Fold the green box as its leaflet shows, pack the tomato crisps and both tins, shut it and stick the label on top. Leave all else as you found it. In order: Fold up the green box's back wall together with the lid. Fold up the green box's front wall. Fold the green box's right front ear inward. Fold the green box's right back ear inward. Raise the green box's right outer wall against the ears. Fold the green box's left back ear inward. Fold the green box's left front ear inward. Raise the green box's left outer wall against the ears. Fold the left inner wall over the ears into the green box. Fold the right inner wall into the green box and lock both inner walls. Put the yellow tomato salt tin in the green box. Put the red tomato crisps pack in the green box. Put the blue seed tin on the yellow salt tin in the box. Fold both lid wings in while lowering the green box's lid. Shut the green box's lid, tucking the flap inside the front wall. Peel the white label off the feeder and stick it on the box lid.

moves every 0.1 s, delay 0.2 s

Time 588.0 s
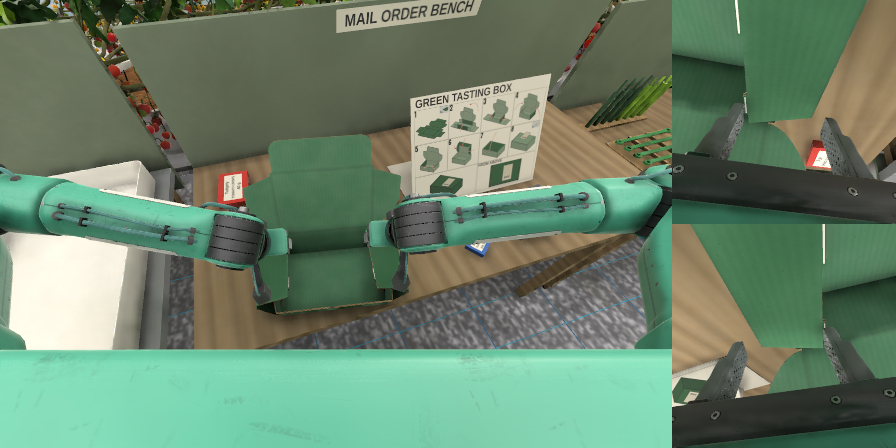C555 R528638335488591540401490493085e625579311 L460639328505591541401509492084e367574309 E500555

R502512494491498514500 L499512493493502485500
R500513494492497514497 L500513494494502485500
R499513495493497512500 L501514495495503487500e484502477
R499513495493498509493 L502514496495503490492e489500485
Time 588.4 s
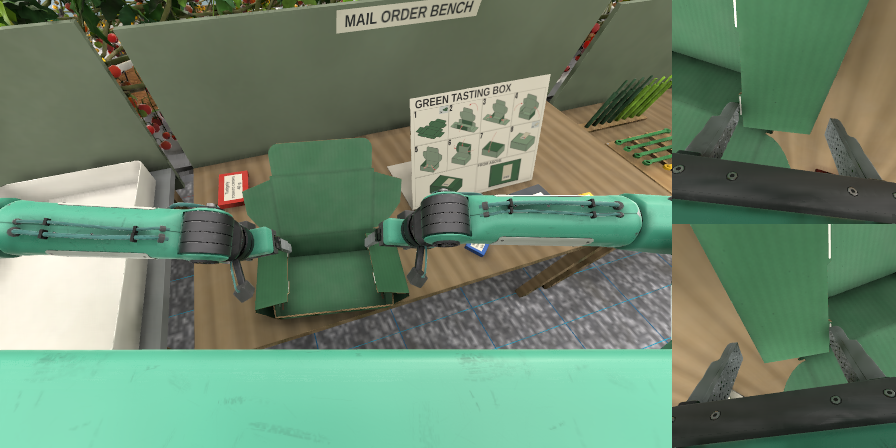C555 R527641333469590530405469493084e635581300 L461642326526590534405530492085e356575296 E500555

R497513496494498505500 L503514497495502494500
R498514496495497500500 L503514497496502499500
R499513497497498497500 L500514497497502502500
L498512497
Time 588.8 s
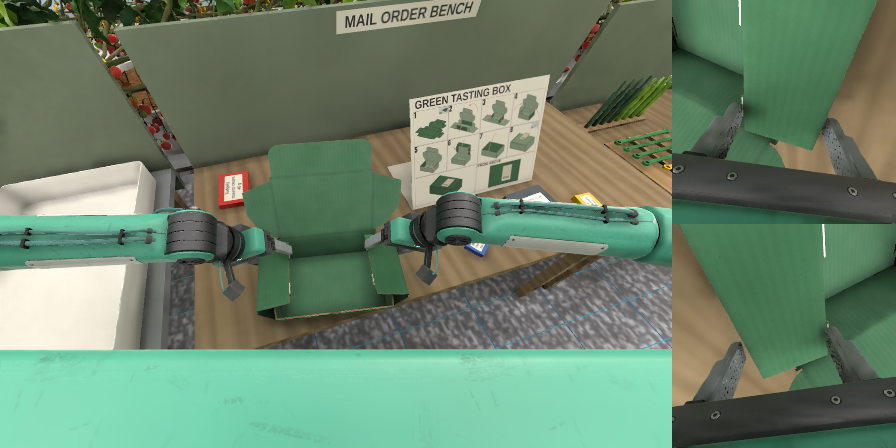C555 R526643333456587523410456494079e638582296 L463644327541587529411544493079e352575291 E500555

R503510497
L497511497498501506507
hold
hold
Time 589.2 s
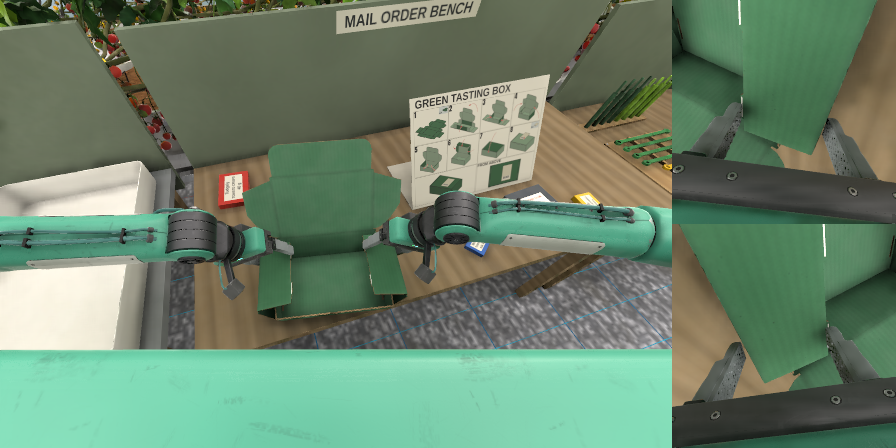C555 R525643333455587522411455494079e638582296 L463644327542586528411546494080e352575290 E500555

hold
R507503499498497495508 L498506498499500504500
R510496501497495495500 L499503499499500502500
R512488503498495493500 L499503499
R513479503498497490500e498479510 L499503499
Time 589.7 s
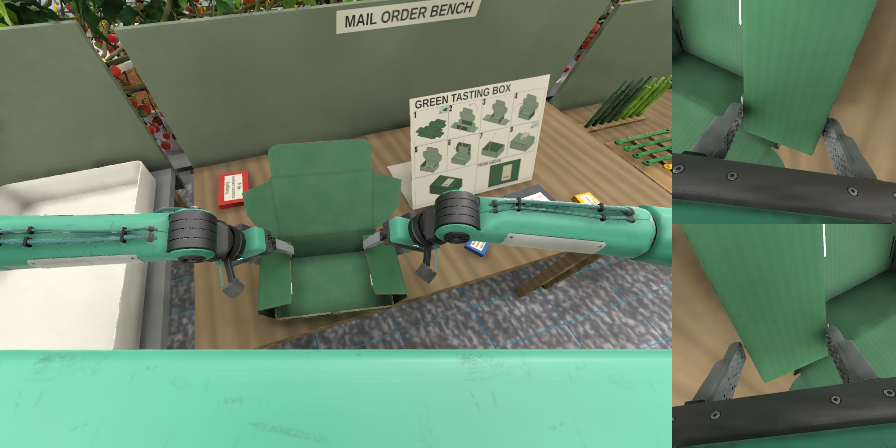C555 R527643333456588520410456493088e639580296 L463644326542586528411546493078e352575290 E500555

R513475502498498486500e493477516
R511474500498497483497e486477522
R507475497499492482500
R502478494500485483500
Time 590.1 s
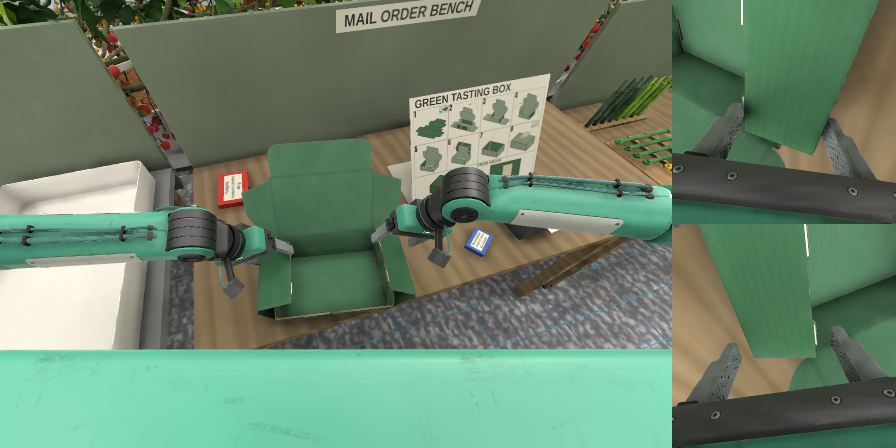C555 R532634334469594515405471490085e636571301 L463644326542586527411545493078e352575290 E500555

R497482490500475487500
R492485487501466490504
R489488485501463492500 L499503499
R488492485500462493506e482487517
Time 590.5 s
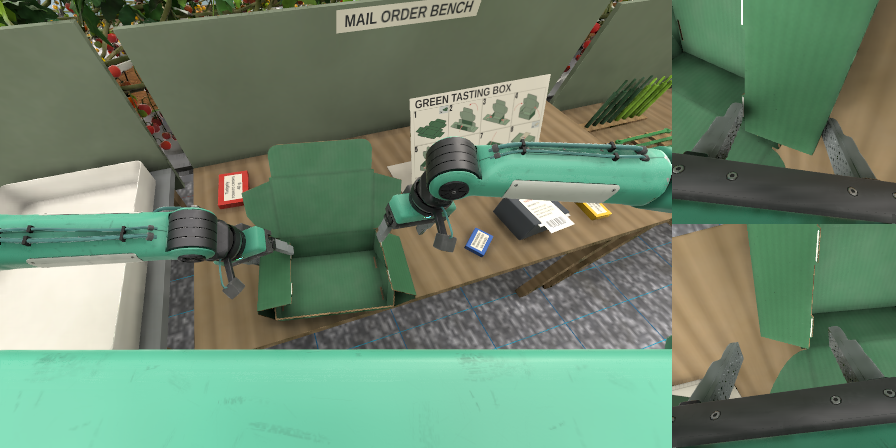C555 R532625331487599509408492462084e629564310 L464644326542586527411546493078e352575290 E500555

R486497488500461494500e480491517
R484501490500461495500e478496517
R482505490499462495500
R482508491499462496504
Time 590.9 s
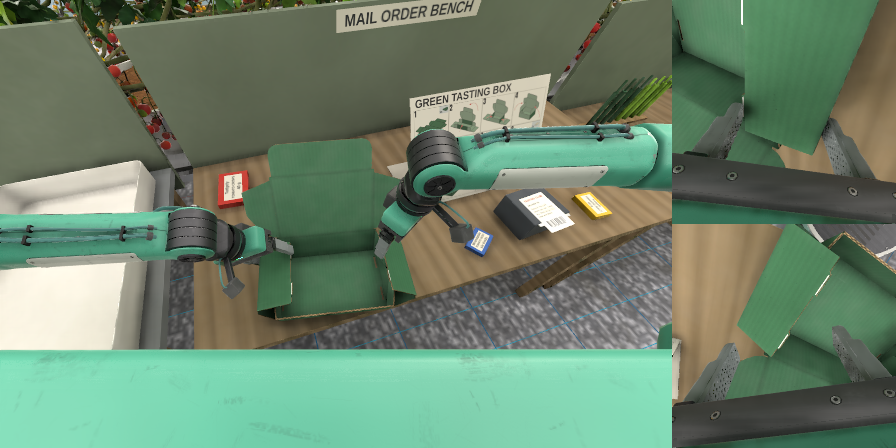C555 R527623326493600505443500418091e621560317 L464643326542586527411545493078e352575290 E500555

R482508491499461496500
R483507492499464496500
R489504494500477498500
hold
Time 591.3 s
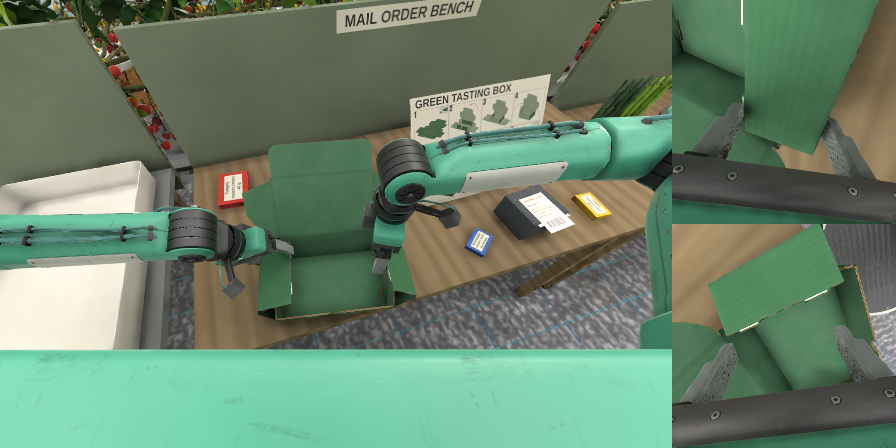C555 R518626322499600501504501400095e610561325 L464644326542586527411545493078e352575290 E500555

hold
hold
hold
hold
